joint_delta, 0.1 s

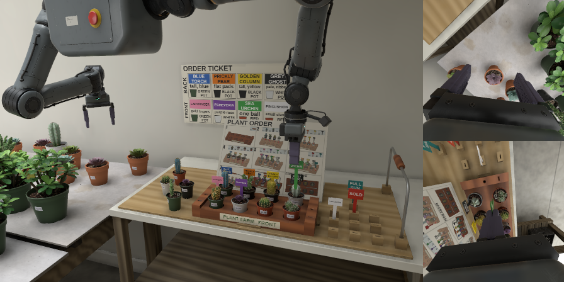R joints 41 93 -86 114 -47 -15 6, 241 -496 224, 0 0 -100, -99 -17 0, 1. L joints -35 6 9 138 36 -107 16, 213 346 272, 0 0 -100, -82 58 0, 94. Torso joints 710. Base. Camera -712 -786 567, 82 51 -27, 52 -85 -3

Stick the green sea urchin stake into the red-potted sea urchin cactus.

R485474498561496436561499
